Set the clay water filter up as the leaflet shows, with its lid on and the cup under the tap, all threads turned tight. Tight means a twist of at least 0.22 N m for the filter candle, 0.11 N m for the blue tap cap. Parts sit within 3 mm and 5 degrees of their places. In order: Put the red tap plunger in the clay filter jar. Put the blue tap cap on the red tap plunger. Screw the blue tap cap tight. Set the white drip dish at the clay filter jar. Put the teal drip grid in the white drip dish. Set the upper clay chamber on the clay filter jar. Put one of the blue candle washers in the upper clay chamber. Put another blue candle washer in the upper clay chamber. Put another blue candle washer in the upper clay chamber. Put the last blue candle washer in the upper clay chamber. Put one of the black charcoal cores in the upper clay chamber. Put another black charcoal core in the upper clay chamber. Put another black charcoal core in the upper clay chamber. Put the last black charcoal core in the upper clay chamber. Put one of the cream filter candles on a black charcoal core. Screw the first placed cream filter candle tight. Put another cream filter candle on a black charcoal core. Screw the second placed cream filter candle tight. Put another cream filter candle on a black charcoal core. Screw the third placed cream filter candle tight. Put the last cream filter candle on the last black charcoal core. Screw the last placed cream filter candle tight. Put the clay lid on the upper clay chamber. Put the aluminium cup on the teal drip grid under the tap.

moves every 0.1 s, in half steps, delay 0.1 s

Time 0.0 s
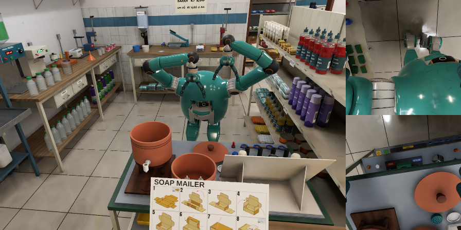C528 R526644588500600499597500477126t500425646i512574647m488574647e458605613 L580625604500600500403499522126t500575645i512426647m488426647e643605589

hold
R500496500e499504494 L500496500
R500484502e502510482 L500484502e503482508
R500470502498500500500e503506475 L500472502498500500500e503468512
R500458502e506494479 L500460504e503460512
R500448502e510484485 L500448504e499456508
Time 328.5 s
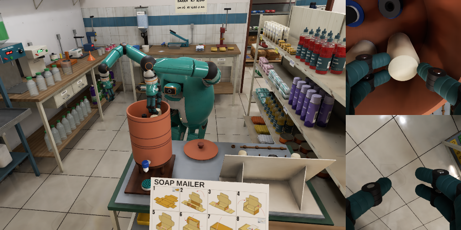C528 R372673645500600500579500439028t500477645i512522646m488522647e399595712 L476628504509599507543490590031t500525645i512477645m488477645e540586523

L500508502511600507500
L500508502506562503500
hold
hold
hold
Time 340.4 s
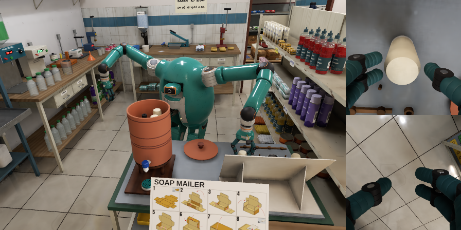C528 R372672645500600500579500439028t500477645i512522646m488522647e399595712 L588693499500600500401500511049t500534646i512467647m488467647e621598554

Lt500488500i500513500m500512500
Li500508500m500508500
Lt500496498i500503498m500501499
Lt500490496i500507497m500505498
Lt500486495i500511496m500509497
Lm500509497
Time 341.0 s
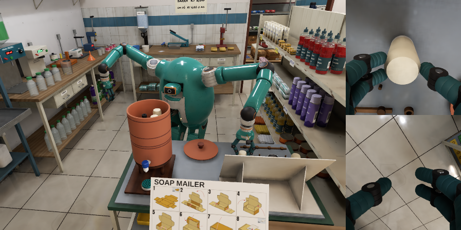C528 R372672645500600500579500439028t500477645i512522646m488522647e399595712 L588693499500600500401500511037t500528646i512473647m488473647e621598554

Lt500485496i500514497m500512497
hold
Lm500511497
L500498500
L498488500
L492474501500498500500
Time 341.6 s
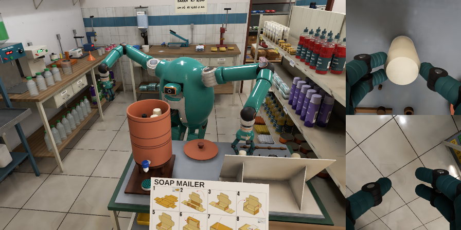C528 R372672645500600500579500439028t500477645i512522646m488522647e399595712 L588693499500600500401500511036t500527646i512473647m488474647e621598554

L476454503500494500500
L460436505500488500500
L442422505498482502500
L428414506498478504500
L423412509498476502500
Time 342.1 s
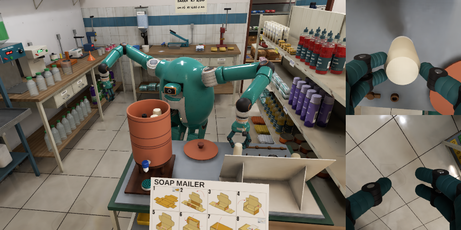C528 R372672645500600500579500439028t500477645i512522646m488522647e399595712 L579679499499600499400499502036t500527646i512473647m488474647e622597556

L419412509498476502500
L416410508498476504500
L416412508498476504500
L418412507498476504500
L418412507500476504500
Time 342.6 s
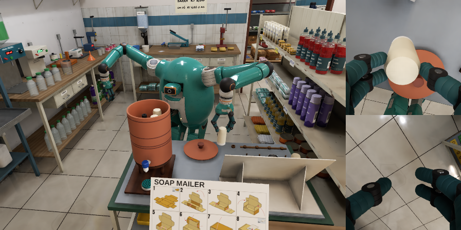C528 R372672645500600500579500439028t500477645i512522646m488522647e399595712 L557655501496600496402496479036t500527646i512473647m488474647e617596550

L418410507500476504500
L418412507498476504500e447474460
L417412510499476506500
L419412509499476506500
L418414507498474504500
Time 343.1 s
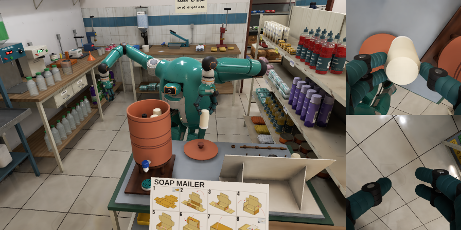C528 R372672645500600500579500439028t500477645i512522646m488522647e399594712 L534630503493600493410491457036t500527646i512473647m488474647e603590538

L416410508498474504500
L416410508499476506500e417452477
L416414508499476506500e416450488
L413420510499476506500e411452494
L408434509501476506500
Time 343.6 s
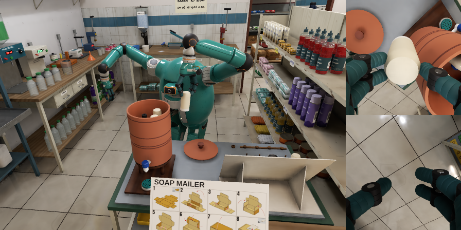C528 R372672645500600500579500439028t500477645i512522646m488522647e399594712 L510605505490599490423486437036t500527646i512473647m488474647e581578530

L398450510499476506500
L391476511499476506500
L384496509501476506500
L386512507501476506500
L400530502504480502500
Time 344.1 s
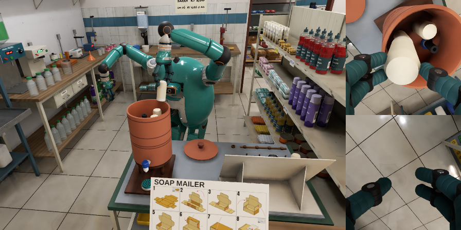C528 R372672645500600500579500439028t500477645i512522646m488522647e399594712 L481594508488599488441483421036t500527646i512473647m488474647e553570531

L417544498507484495500
L441558491513490488500
L460562488515494486500
L479552488513498488500
L491534491509500491500
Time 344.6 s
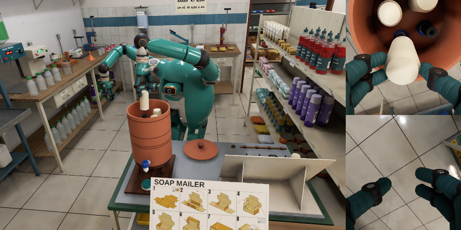C528 R372673645500600500579500439028t500477645i512522646m488522647e399594712 L461607507496600496452495413036t500527646i512473647m488474647e529575532

L498516496
hold
hold
L500502500
L498506500498500500500
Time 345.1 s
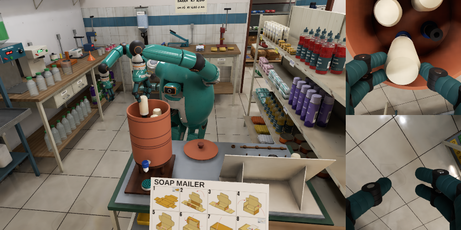C528 R372672645500600500579500439028t500477645i512522646m488522647e399594712 L460612506500600500451500413036t500527646i512473647m488474647e525578532

L496510502498500498500
L496516504498500498500
L496524502
L500528500
L500532502
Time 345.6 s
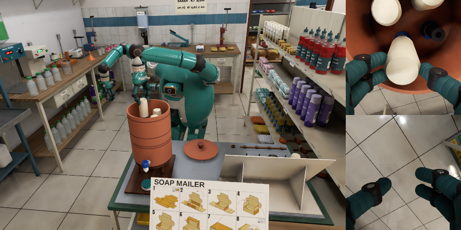C528 R372672645500600500579500439028t500477645i512522646m488522647e399594712 L459616506501600499451499413036t500527646i512473647m488474647e526579531

L500534502e511506491
L500530500
L500526500
L500518500
L500514500
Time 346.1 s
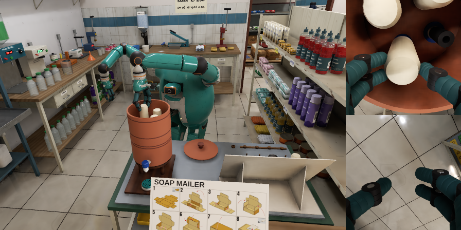C528 R372672645500600500579500439028t500477645i512522646m488522647e399595712 L459625506501600499451499413036t500527646i512473647m488474647e528582529

hold
hold
hold
L500500500
L500502500
L500506500
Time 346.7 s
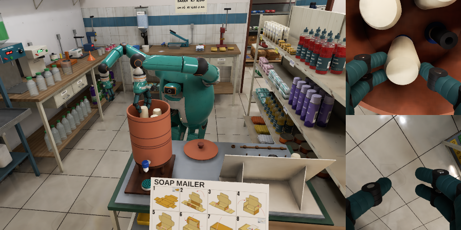C528 R372672645500600500579500439028t500477645i512522646m488522647e399595712 L459627506501600499451499413036t500527646i512473647m488474647e529582528

L500510500
L500510500
L500510500
L500498500
L500498500
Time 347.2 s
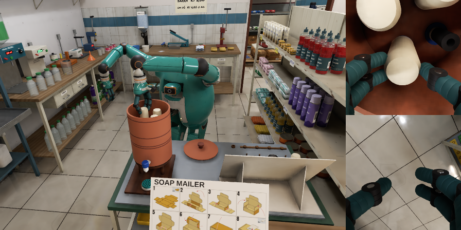C528 R372672645500600500579500439028t500477645i512522646m488522647e399595712 L459628506500600499451499413036t500527646i512474647m488475646e529583528

hold
hold
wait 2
L500500502500542498500
L500500502500584500500t500486496i500512496m500509498
L500500502503598506500t500487496
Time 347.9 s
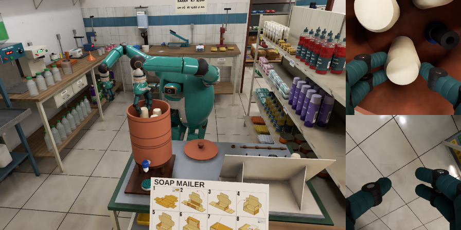C528 R372672645500600500579500439028t500477645i512522646m488522647e399595712 L459628506501600499448499415036t500527646i512474647m488475646e529583528

L502500500507598509500m500508498
L504500500509600511500t500488496i500511497
L504498500508600513500
L502498500503598512500
L502498500497598510500i500510498
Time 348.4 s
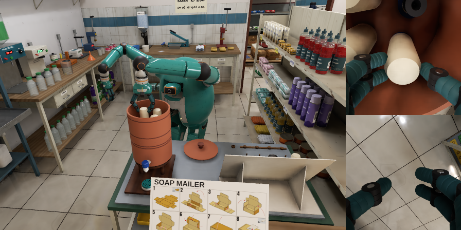C528 R372672645500600500579500439028t500477645i512522646m488522647e399595712 L459629506494600507400494501036t500528646i512474646m488475646e532588524

L502500500493598511500m500507499
L500500500493598511500e504504498
L500500498493598509500
L500500498493598509500
L500502498493598509500
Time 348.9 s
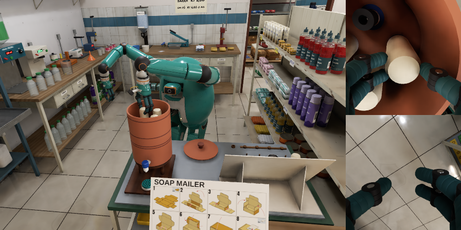C528 R372672645500600500579500439028t500477645i512522646m488522647e399594712 L460628506493599508443489581035t500527645i512474646m488475647e532591523

L500502498493600511500
L500502498493600511500
L500502498493598509500
L500502498491596509500
L500502498491598509500
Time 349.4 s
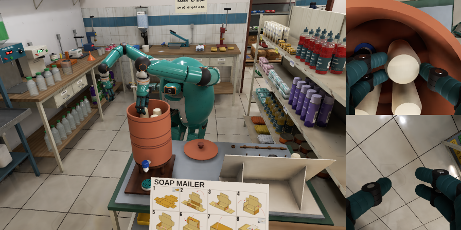C528 R372672645500600500579500439028t500477645i512522646m488522647e399595712 L460628506492599510533493594035t500527645i512474647m488475647e532594522

L500502498493600509500
L498502498493592509500
L498502498495556507500t500490498i500512497m500509497
hold
hold
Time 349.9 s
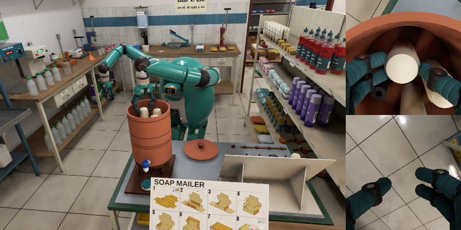C528 R372672645500600500579500439028t500477645i512522646m488522647e399595712 L460628506493599510591502542035t500526645i512473647m488474647e530596522

hold
L500500498t500495499i500505499m500504499
L500498498500492500500t500499500i500499500m500499500
L500494498502456496500t500501500i500498500m500498500
L500492498503418494500t500501500e504482504
